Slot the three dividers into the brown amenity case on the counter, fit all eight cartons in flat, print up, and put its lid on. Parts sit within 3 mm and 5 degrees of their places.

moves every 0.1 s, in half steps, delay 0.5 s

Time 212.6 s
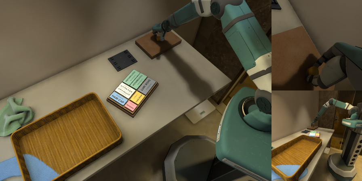C557 R537707486518597516432500574010t515530624i516566625m506544570e577594400

R502498485481550533500
R504500489485550535500
R506498494489548533500m500501499
R505486498493536526500
R503462499
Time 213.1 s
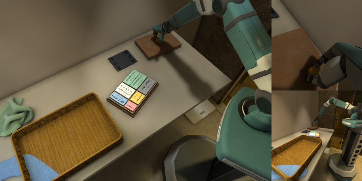C557 R536706480510599508444499583010t515530624i515566625m507544566e577591398

R489448478499500502500
R471454440500486496500
R458468412501478494500
R453478400503476495500
R450482396503474495500
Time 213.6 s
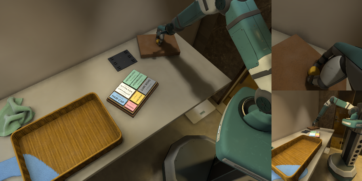C557 R536705478482598497481500598010t514530624i515566625m507544563e579588398

R449486395502472492500
R447486395502470492500
R448486393501470494500
R448486393503470495500
R448488393503470495500
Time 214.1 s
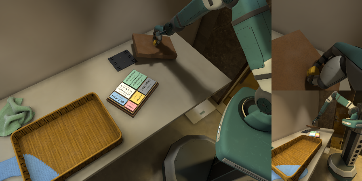C557 R529695462484599496471499596010t515530624i515566625m507544563e577576388

R446492392503468495500
R447494390503468495500
R447496390503466495500
R448498388503466495500
R451500395503468495500
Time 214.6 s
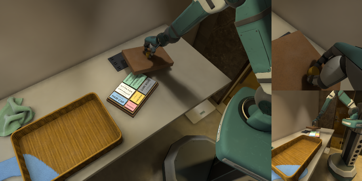C557 R517691435491600496447499585010t515530624i515566625m507544563e572567376

R457502405503470495500
R464506425502476497500
R475512447501484498500
R485512469500492500500
R492506486500496500500
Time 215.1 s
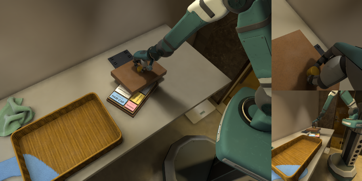C557 R505690408497600498425499566010t515530624i515566625m507544563e566563364

R497500496
hold
hold
R502498505501498498500
R501498510503494495500
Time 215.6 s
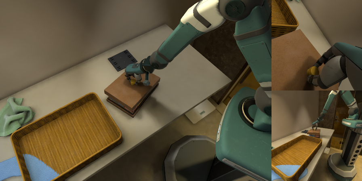C557 R498692391500600500414500551010t515530624i515566625m507544563e562563358

R502500508
R501502503
R500508500
R500512500
R500510500
